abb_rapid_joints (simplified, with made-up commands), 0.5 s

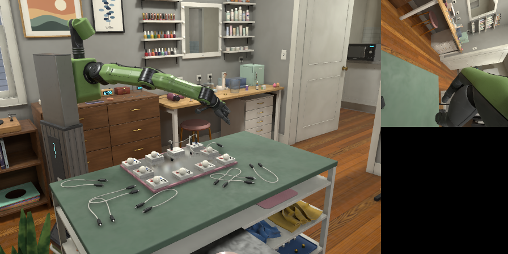R joints -36 92 37 50 45, 381 -782 980, 38 -49 -78, 83 55 6, 12, tips 15 28 124, 15 66 126, 7 43 74, -10 40 66. Torso joints 677. Base. Camera -919 -1586 1415, 74 60 -29, 63 -78 -2
MoveAbsJ [-36.1,92.2,36.7,49.7,44.8], v10, fine, tool0;
g_MoveTo 11.6;
Set_thumb [15.1,28.1,124.1];
Set_index [15.4,65.9,125.6];
Set_middle [6.6,43.5,74.1];
Set_ring [-10.0,40.5,66.2];
Set_torso [677.1];
Set_base [0.0,0.0,0.0];

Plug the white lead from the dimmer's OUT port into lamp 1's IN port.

MoveAbsJ [-40.9,87.8,41.4,47.2,45.6], v200, fine, tool0;
g_MoveTo 11.1;
Set_thumb [14.4,28.5,124.9];
Set_index [15.3,66.2,125.6];
Set_middle [6.6,43.4,74.1];
Set_ring [-9.9,40.5,66.3];
